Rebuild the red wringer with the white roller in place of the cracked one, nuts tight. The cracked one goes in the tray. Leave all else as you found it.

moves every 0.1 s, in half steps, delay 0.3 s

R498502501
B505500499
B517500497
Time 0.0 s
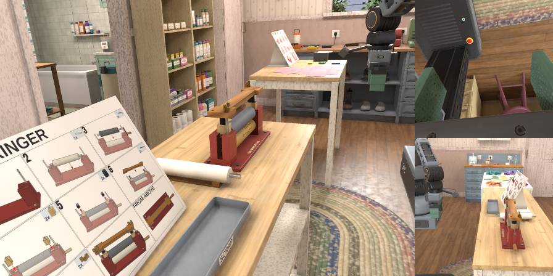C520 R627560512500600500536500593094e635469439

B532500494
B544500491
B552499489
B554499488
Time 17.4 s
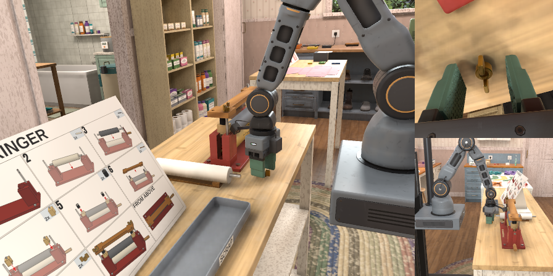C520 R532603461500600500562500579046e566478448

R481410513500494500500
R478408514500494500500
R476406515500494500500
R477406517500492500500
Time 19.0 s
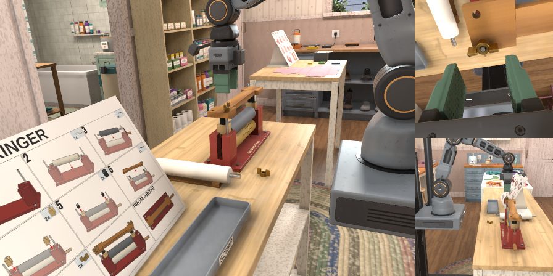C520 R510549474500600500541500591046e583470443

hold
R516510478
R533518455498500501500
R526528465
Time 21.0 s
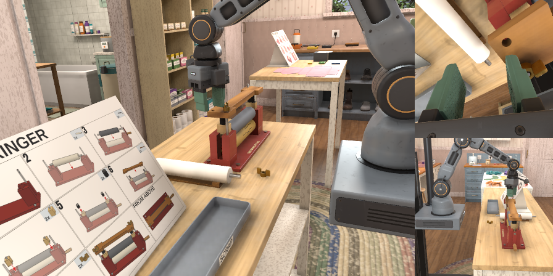C520 R500558468499600501579500561046e572474445

R531502506500522500500
R528502523499524498500
R520504535499524498500
R504504544500524500500
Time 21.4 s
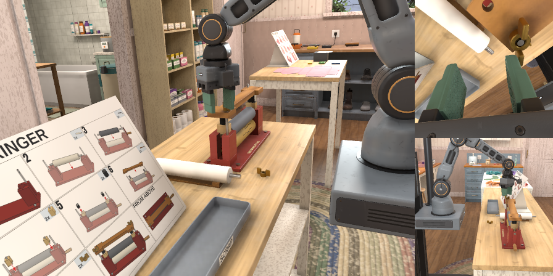C520 R506558464499600500588500547046e578472442

R489502551500522500500
R486502557500522500500
R486504557500522500500
R479504542500522500500
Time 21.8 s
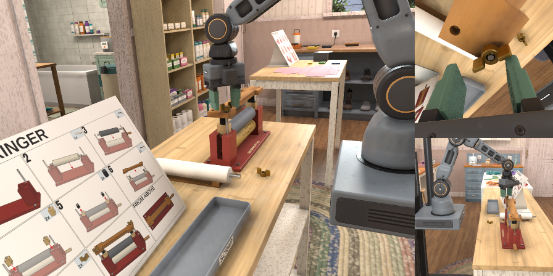C520 R508558470500600500595500530046e579471443

R470502526500522500500
R466502513500524500500
R465504500500524500500
R472504482500522500500
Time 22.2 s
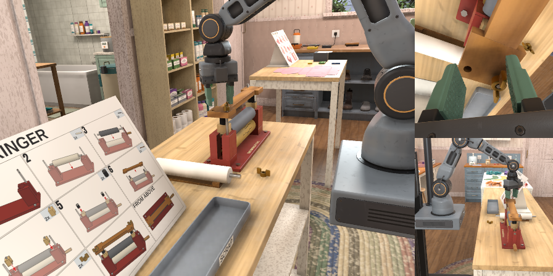C520 R504558480500600500599500514046e575474448

R486504467500522500500
R493502459501522502500
R495502459500522500500
R502502464500524500500
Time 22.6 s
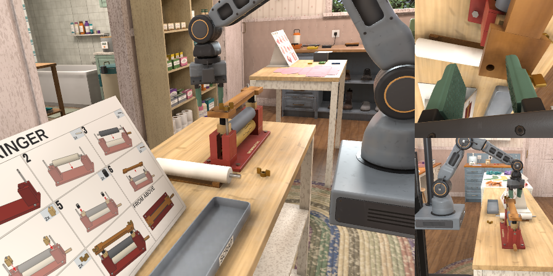C520 R499558479500600500600500496047e570476449

R508502474500524500500
R524502485500522500500
R533504496498522501500
R535502515497522499500
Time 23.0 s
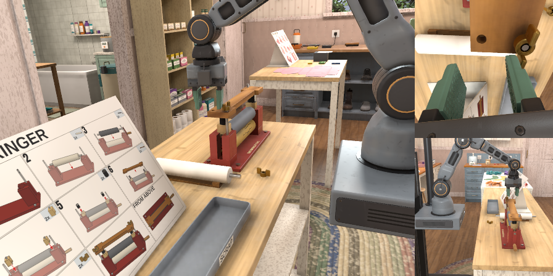C520 R498558470500600501598500479046e571475446

R532502532499524498500
R526502545499524498500
R525502552500522500500
R521502552500522500500
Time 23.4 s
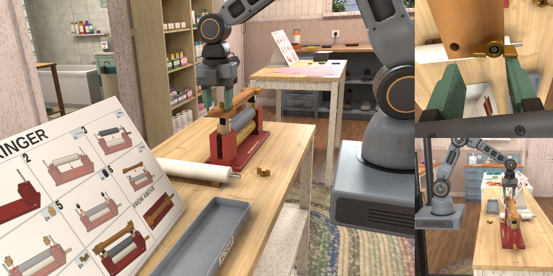C520 R505558471500600500593500462046e576473444

R513504545500522500500
R498504540500522500500
R480504535500522500500
R471504519502522499500
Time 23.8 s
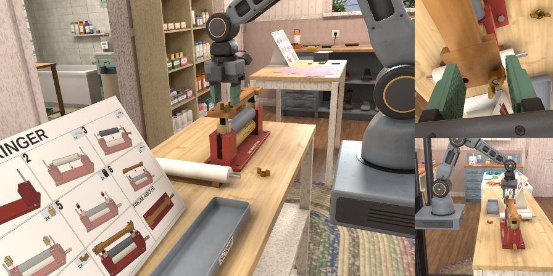C520 R510558480500600500585500447046e578472447

R467504504502524499500
R466502487500524500500
R466502478500522500500
R466502473500522500500
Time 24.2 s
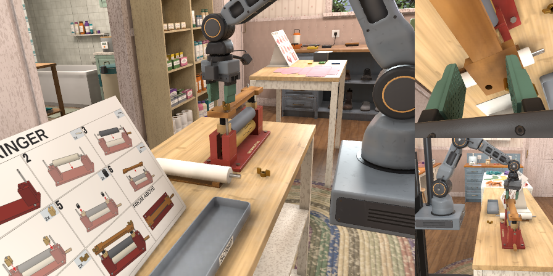C520 R506558486500600500574500433047e575474450

R473504473500522500500
R491504474500522500500
R508502473500524500500
R523502477498524501500
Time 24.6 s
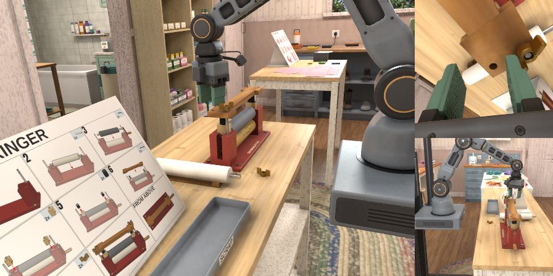C520 R499558480500600500561500421046e571476449

R531502486498522501500
R539502509500522500500
R542502525500522500500
R533504510499514498500
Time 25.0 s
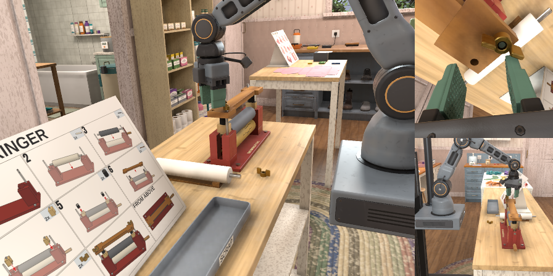C520 R502558475500600500547500412046e572474447

R520502485
R507502482
hold
R499504503
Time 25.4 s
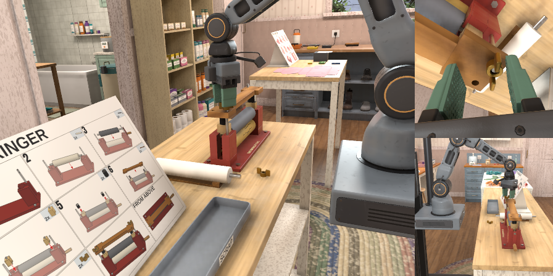C520 R509558476500600500535500406046e578472446

hold
hold
hold
R499504503500500500460
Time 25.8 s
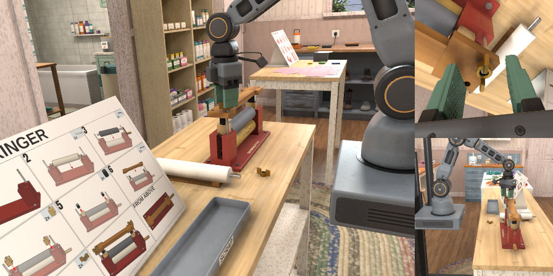C520 R510558474500600500535500406046e579471445

R499502503500500500460
R499502503500500500460
R499502503498500501460
R499504503498500501466
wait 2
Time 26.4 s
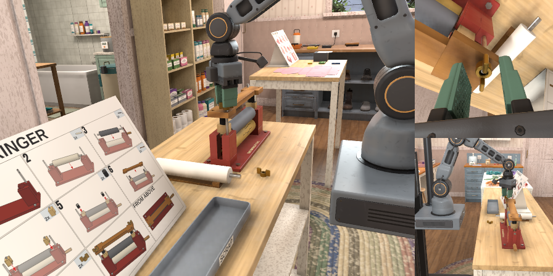C520 R510558474500600501535501406029e579471445

hold
hold
hold
R499502503500476500500
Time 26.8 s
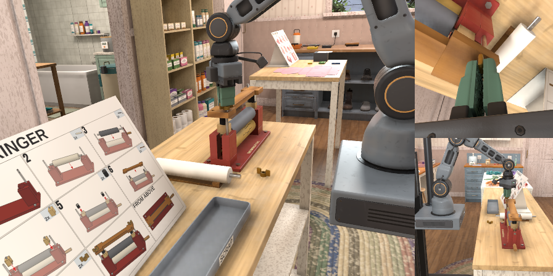C520 R510558474500600500535500406005e579471445

R499502503500434500500
R499502503500406500500
R499502503500398500500
R501500502500398500500
R501500502500396500500
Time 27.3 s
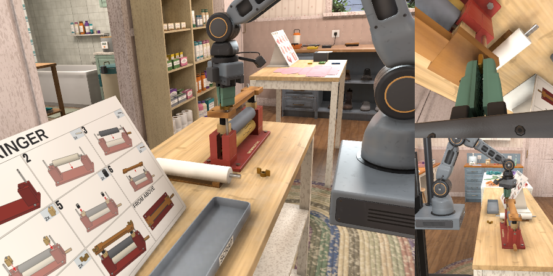C520 R510558474500600500556500417004e579471445

R501500502500396500500
R499502503499396498500
R501502502499422498500
R501502502500462500500
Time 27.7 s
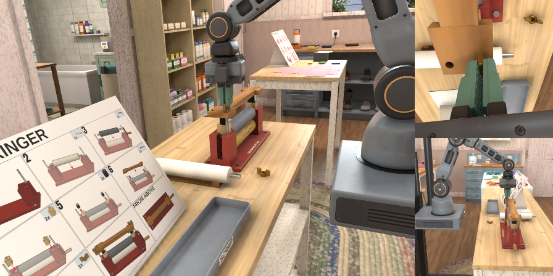C520 R510557474499600500598501480004e580471445

hold
hold
R500482500
R504462494499498498500
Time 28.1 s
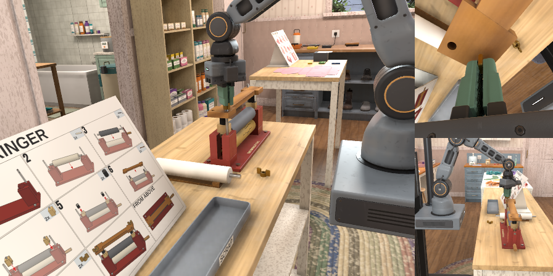C520 R510557474499600500594501535004e580471445

R519464463499484498500
R532480434500470500500
R539504420500466500500
R538528422499466498500
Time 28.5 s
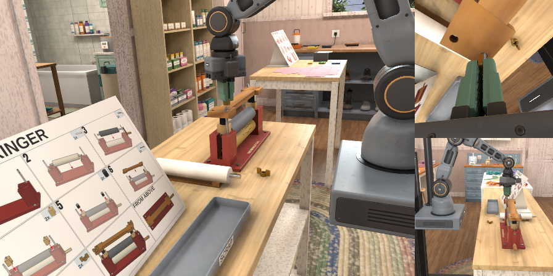C520 R510553473500600500593500537004e582470444

R530560439497472499500
R522584455498480501500
R520594465498484501500
R518594466500484500500
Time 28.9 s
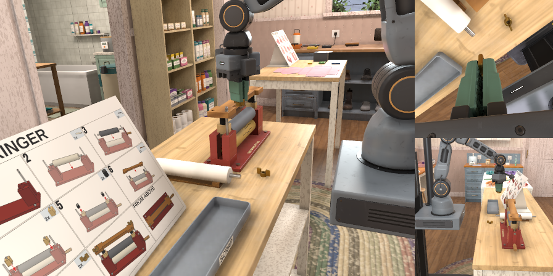C520 R518553457500600501581500558004e592468437

R518594466500484500500
R518596466500484500500
R517594469498486501500
R516592471498486501500
